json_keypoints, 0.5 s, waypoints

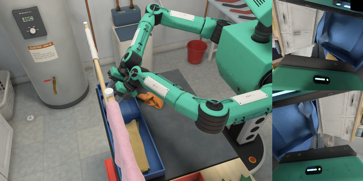R 770 -154 117, 69 -1 -73, 73 1 69, 3. L 769 -41 117, 69 -1 -73, -73 -1 -69, 2. Base. Camera 828 675 923, -17 -68 -71, -96 29 -5
{"right": {"points": [687.2, -152.0, 204.1, 761.4, -153.8, 109.1, 778.1, -153.5, 124.9]}, "left": {"points": [686.1, -39.7, 204.7, 760.6, -41.3, 109.9, 776.5, -41.2, 125.0]}, "base": [0.0, 0.0, 0.000]}

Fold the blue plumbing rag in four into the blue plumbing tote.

{"right": {"points": [652.5, -152.0, 185.0, 721.8, -153.6, 86.6, 737.2, -153.4, 99.4]}, "left": {"points": [650.4, -39.8, 184.6, 720.7, -41.3, 86.9, 735.9, -41.2, 99.9]}, "base": [0.0, -0.1, 0.000]}
